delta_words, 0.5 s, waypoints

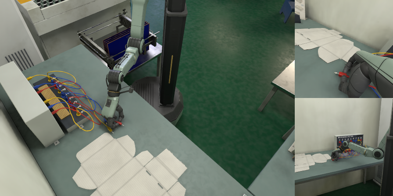R -160 993 623, 27 95 -18, -56 0 -83, 0, tips 22 42 128, 25 69 131, 8 53 76, -13 50 68. Base. Camera 1761, 0 78 63, 100 0 0

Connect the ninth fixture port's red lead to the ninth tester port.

R left 46 up 74 away 37 tipaway 1 cw 12 tipright 4 open 1t504528482i506473479m500500500r500500500 B500500500
